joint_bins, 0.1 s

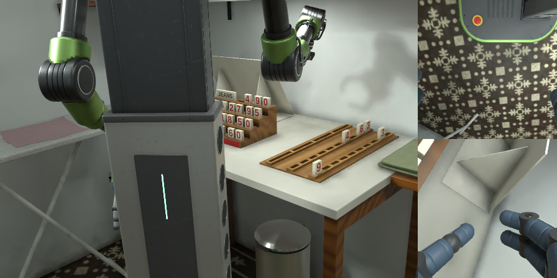R joints 16 13 100 18 -112 -18, 617 -275 1097, 69 29 -67, 71 -8 70, 26, tips 0 -22 146, 12 21 147, -12 21 146. L joints -4 -34 89 -1 -93 -1, 92 221 773, 2 0 -100, -100 9 -3, 126, tips 0 75 145, 12 -74 147, -12 -74 147. Torso joints 816. Base. Camera -996 -288 1398, 92 20 -33, 19 -98 -7

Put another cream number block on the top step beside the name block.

134 129 126 114 129 108 52 128 128 128 128 128 128 128 128 128 128 128 128 128 128 128 255 128 128 128 128 128 128 128 128 128 128 128 128 128
